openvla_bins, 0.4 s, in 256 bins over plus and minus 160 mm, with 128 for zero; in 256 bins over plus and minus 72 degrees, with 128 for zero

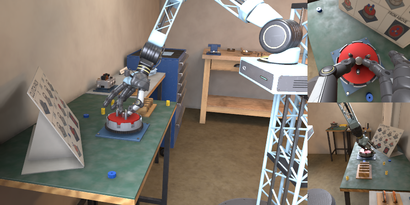R -121 34 1250, -39 91 -16, -76 -23 61, 16, tips 0 -21 175, 30 94 177, 0 19 177, -30 106 172. Base. Camera 1353, 3 -95 -30

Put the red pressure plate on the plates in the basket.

128 128 128 128 128 128 29 128 115 133 128 128 128 128 148 136 128 127 129 128 128 128
